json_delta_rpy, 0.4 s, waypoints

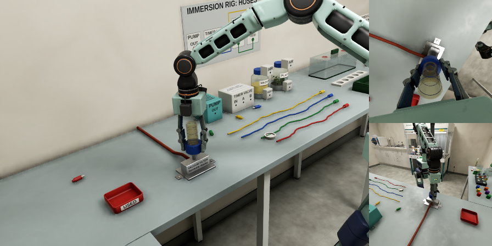R 593 -220 101, 0 0 -100, -97 26 0, 56. Base. Camera 528 673 607, 9 -90 -43, -99 -5 -10

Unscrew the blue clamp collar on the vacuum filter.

{"arm": {"position": {"x": -1.8, "y": 0.1, "z": 1.2}, "rotation": {"roll": 0.0, "pitch": 0.0, "yaw": 52.9}, "grip": 0.34}, "base": {"forward": -0.1, "left": -0.2, "turn_left": 0.0}}
